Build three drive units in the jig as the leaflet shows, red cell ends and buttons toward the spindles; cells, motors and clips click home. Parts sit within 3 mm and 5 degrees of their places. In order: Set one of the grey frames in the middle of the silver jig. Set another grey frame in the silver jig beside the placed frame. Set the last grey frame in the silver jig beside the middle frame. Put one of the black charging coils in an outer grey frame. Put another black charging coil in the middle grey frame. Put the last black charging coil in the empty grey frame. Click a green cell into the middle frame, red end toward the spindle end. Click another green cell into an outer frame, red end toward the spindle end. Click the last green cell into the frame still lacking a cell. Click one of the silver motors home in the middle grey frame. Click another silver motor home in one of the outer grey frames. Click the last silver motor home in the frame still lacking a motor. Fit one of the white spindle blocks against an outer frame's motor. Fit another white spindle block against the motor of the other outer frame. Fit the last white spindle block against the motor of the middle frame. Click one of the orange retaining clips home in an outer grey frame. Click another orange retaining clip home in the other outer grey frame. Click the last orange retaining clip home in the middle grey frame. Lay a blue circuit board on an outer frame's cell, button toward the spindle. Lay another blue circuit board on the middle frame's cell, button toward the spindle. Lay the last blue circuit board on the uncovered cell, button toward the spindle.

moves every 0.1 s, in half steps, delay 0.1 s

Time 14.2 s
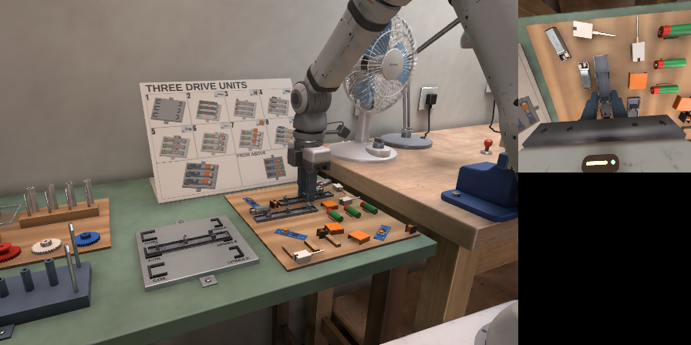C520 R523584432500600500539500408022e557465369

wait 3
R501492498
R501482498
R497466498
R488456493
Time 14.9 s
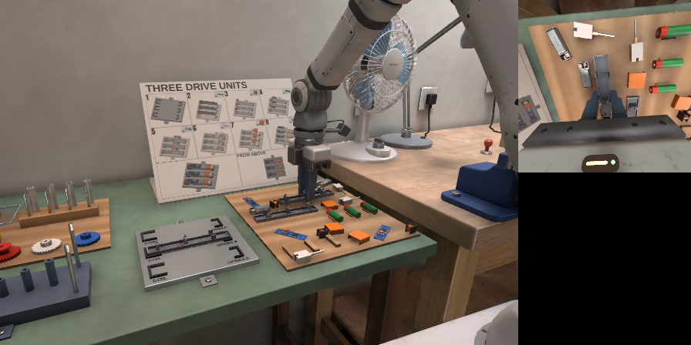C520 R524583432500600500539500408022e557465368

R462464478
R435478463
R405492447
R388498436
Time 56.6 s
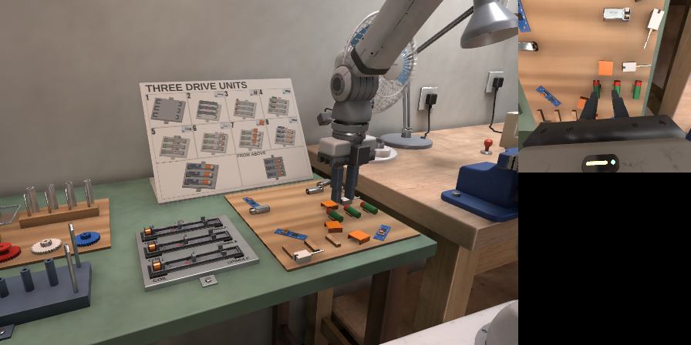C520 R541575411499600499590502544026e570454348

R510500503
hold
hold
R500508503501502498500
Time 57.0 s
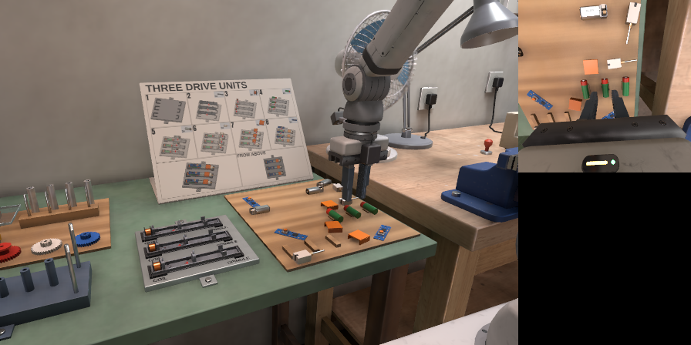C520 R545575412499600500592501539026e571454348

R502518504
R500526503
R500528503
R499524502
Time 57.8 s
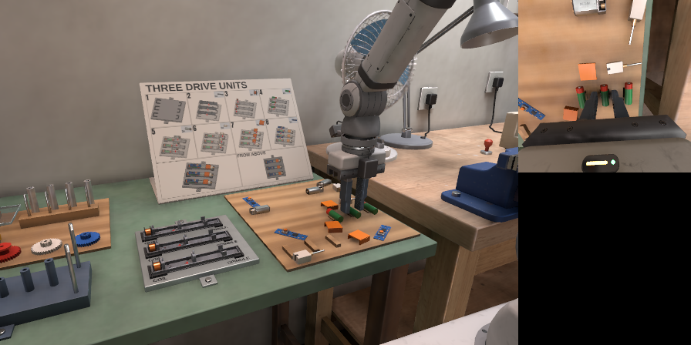C520 R545583413500600500592500538026e569456354

hold
hold
R500498500500500500474
hold
hold
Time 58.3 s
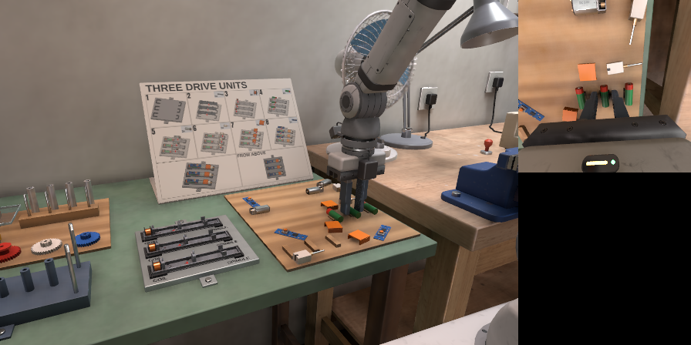C520 R545583413500600500592500538025e569456354

hold
hold
hold
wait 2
R500494500
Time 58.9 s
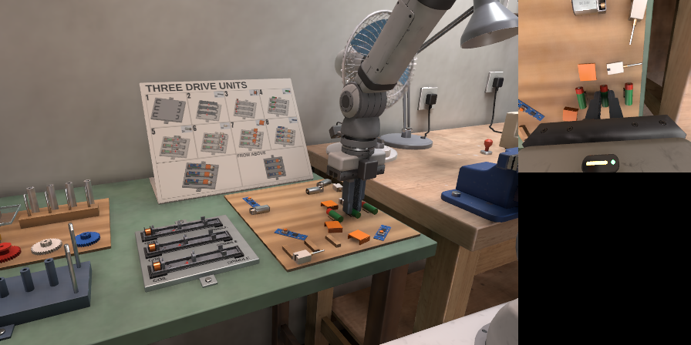C520 R545583413500600500592500538013e569456354

R500486500
R498470499
R492458497500504500500
R471462488500516500500
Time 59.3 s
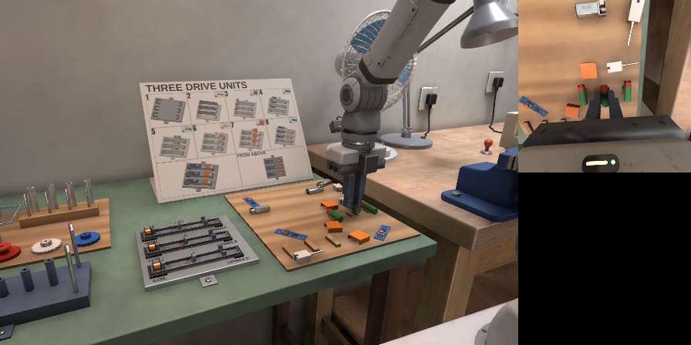C520 R545579413500600500593500538013e569455352

R447476477501528498500
R416488468501542498500
R395496459501552498500
R383500455500558500500
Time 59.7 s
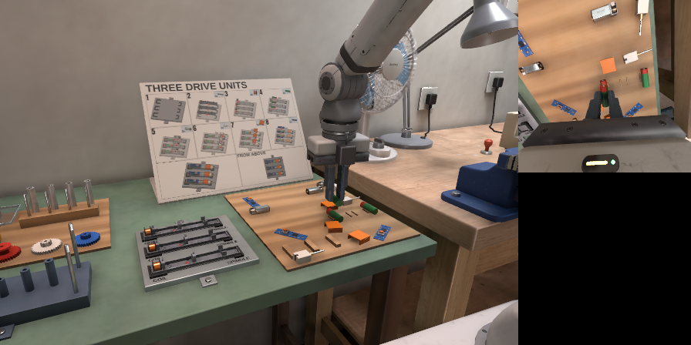C520 R529574406502600501600498509013e565454347

R378500451502562501500
R378500451502564501500
R378500451503562500500
R377500453503562500500
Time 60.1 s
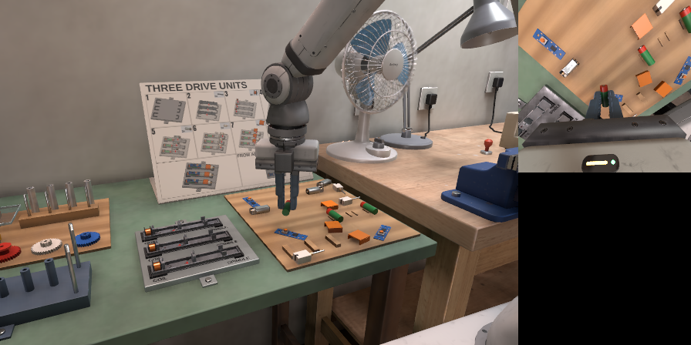C520 R506574397503600502595498470013e557455346

R376500452502562501500
R376502452502564501500
R377502453503564500500
R382502454504560501500
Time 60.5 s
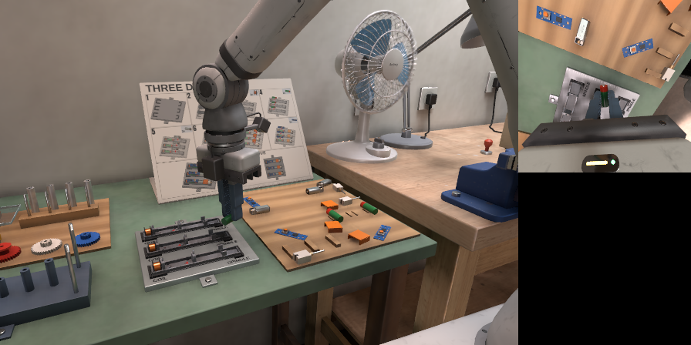C520 R481574387505600502572498430013e543460346

R392502457504554501500
R417504466502544501500
R443506479502530501500
R470508490502516501500
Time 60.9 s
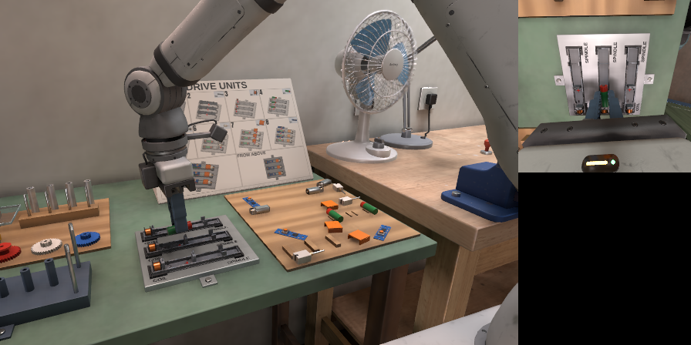C520 R460575378507600502543499410013e530467345

R488508496
hold
hold
hold
R503504500
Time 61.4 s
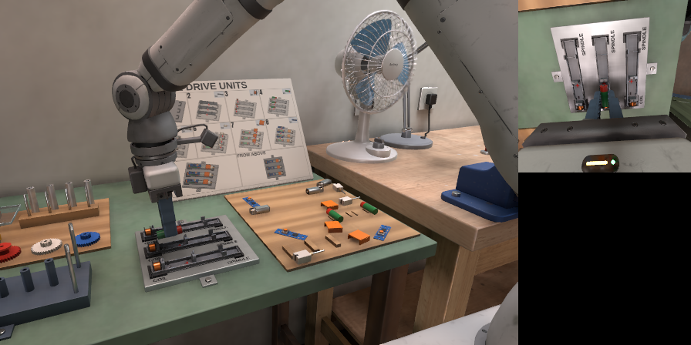C520 R458576377506600502539500408013e527469345

R503508500
R502508501
R500506500
R500504500
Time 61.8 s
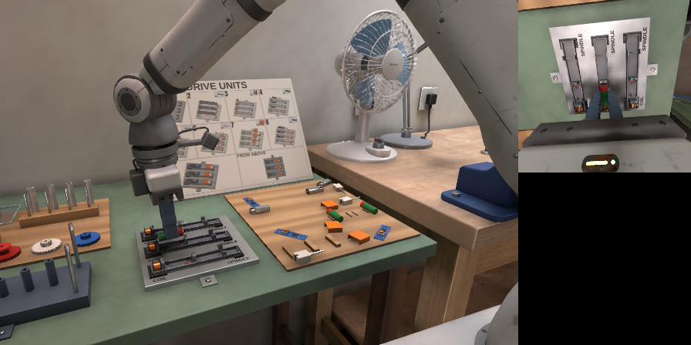C520 R458577378506600502539500408013e526469345

R498504499
R497504500498500503500
R500508500497500508500
R502510501495500509500
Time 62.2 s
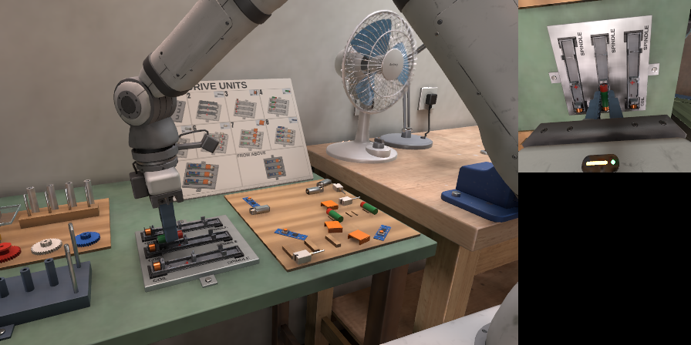C520 R458578377506600502539499408013e526469345

R503514500497500508500
R500516500
R500516500499500502500
R500520500
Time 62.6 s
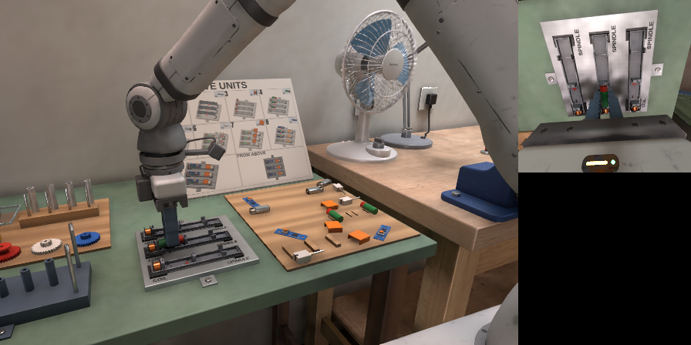C520 R458581378500600500539500408013e527469346

R500524500
hold
R500516500
R500506500
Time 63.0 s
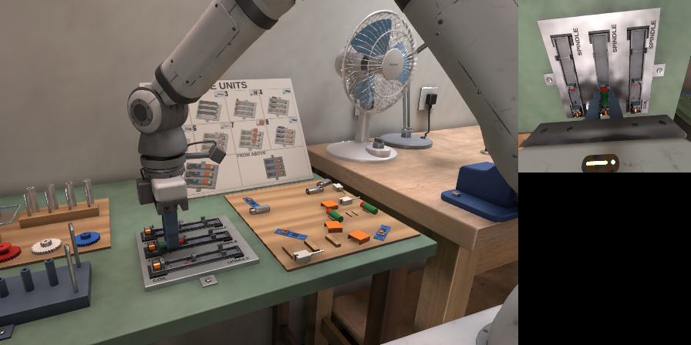C520 R458582378500600499539500408013e527469346

R501496498
R501494498
hold
hold
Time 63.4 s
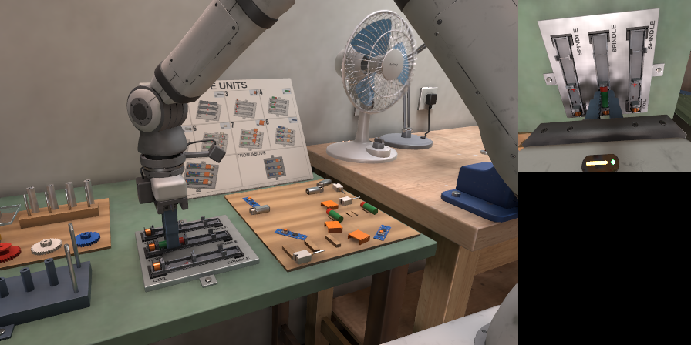C520 R458581377500600499539499408013e527469346

R500498500
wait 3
R502500501
hold
R500504500
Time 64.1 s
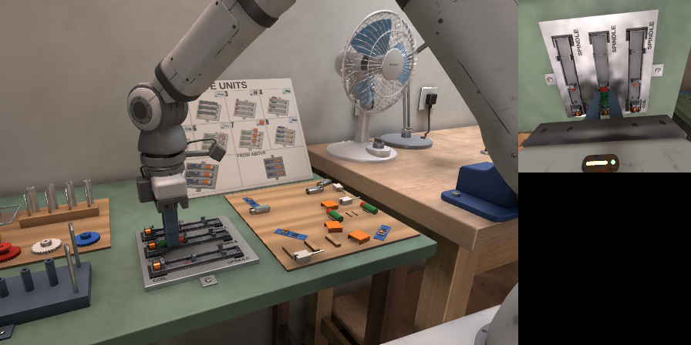C520 R458581378500600499539499408013e527469346

R500506500500500500512
hold
hold
hold
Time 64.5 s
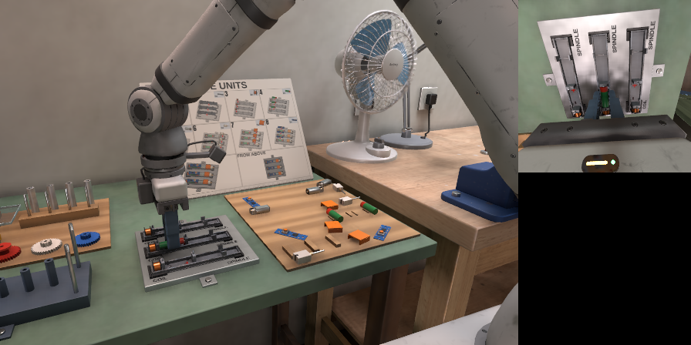C520 R458582378500600499539499408020e527469346

hold
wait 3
R500492500
R500484500
R506472502500498500500
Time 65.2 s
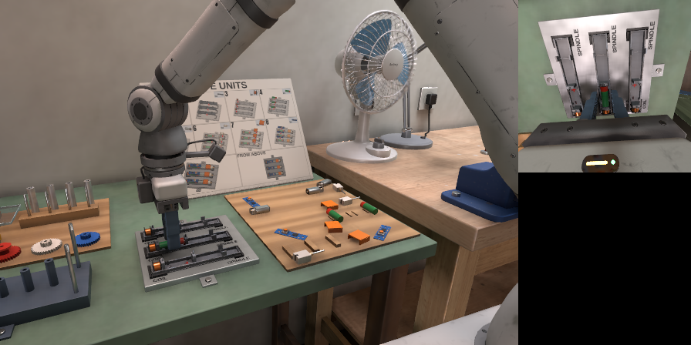C520 R458580378500600499539499408025e527469346

R515466507500492500500
R542474517500476500500
R574490529500458500500
R603496540500440500500
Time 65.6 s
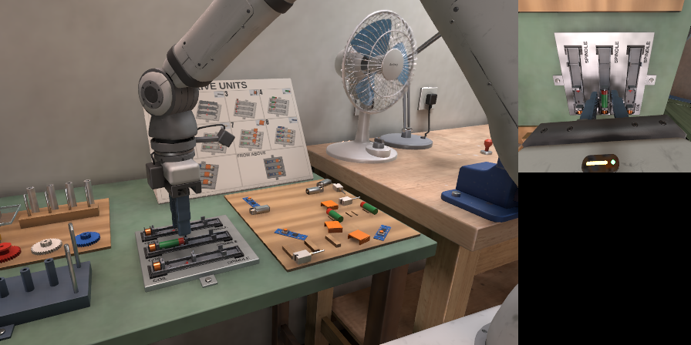C520 R467576381500600499554499416025e535464346

R621498546500430500500
R629498549500426500500
R630500550500424500500
R630500550501424498500
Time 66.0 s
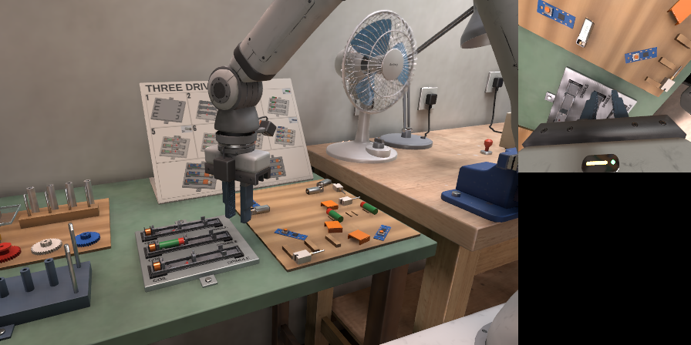C520 R490575390499600499586500449025e546459347

R630500550501424498500
R629500552501424498500
R628500551501426498500
R615498544501432498500
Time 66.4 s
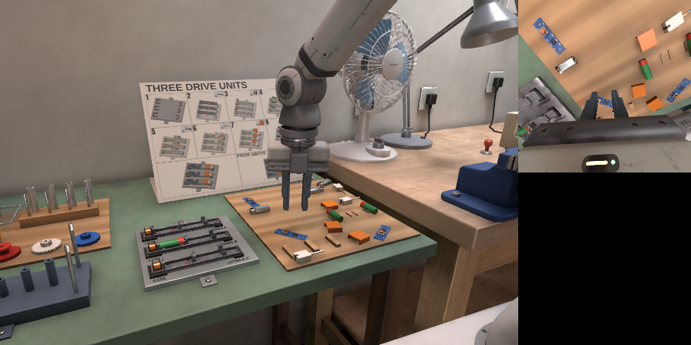C520 R517575401499600500600501502025e559455347

R597498538501442498500
R563500526500462497500
R533500516500480497500
R512500507
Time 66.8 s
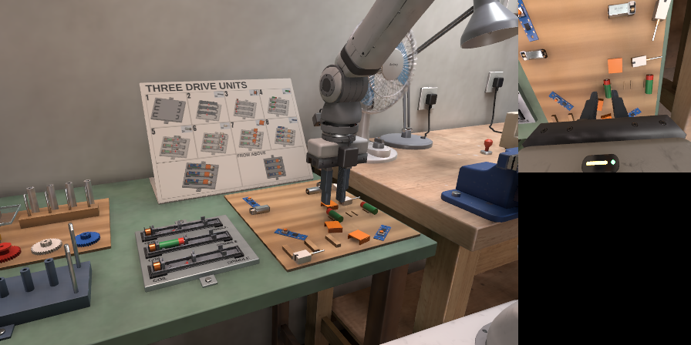C520 R535575408499600499593501538025e567454348

hold
R500500500501500498500
hold
hold
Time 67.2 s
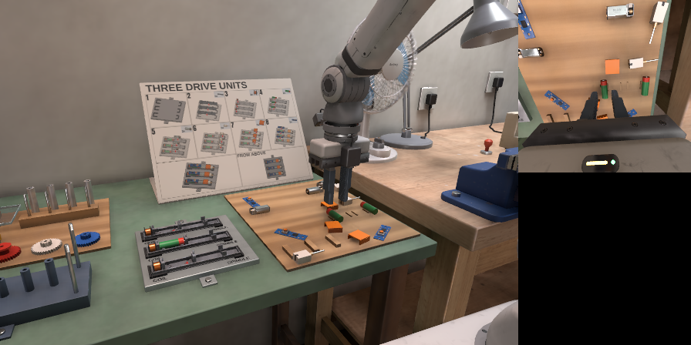C520 R535575408500600500592500539025e567454348

R500508500
R500518500
R500526500
R501528498
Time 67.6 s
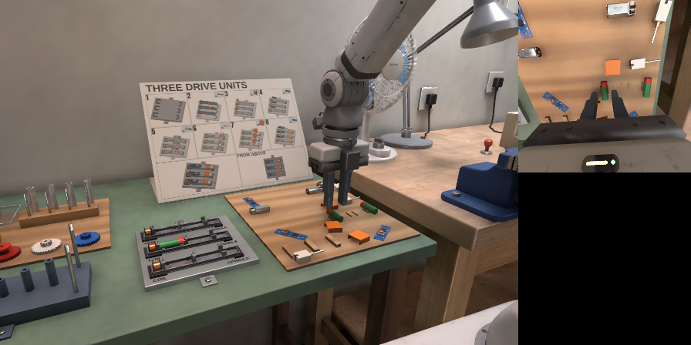C520 R535578408500600500592500539025e567454349

R501524498
R500518500
R500512500
R500506500
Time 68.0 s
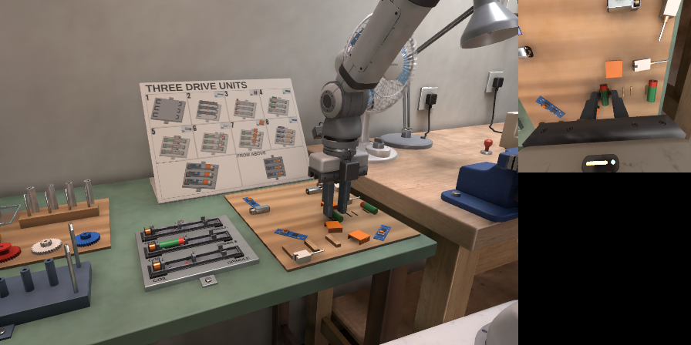C520 R535583408500600500592500538025e565456352

R500502500
R500500500502500501475
hold
hold
